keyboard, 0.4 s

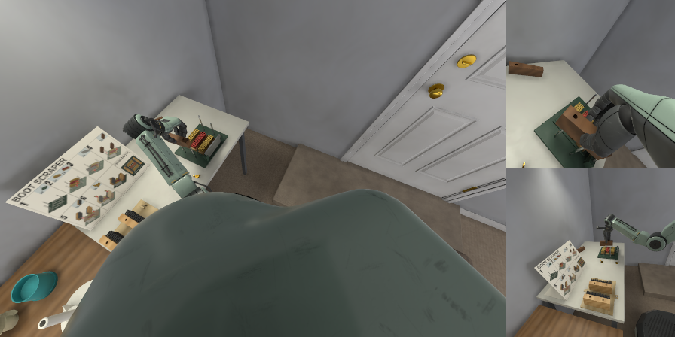R -389 682 535, 1 100 4, 23 -4 97, 23, tips 20 34 149, 26 78 150, 5 76 149, -16 74 145. Base. Camera 890, 0 89 46, 100 0 0

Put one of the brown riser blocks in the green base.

> d9 r2 w13 e7 x15
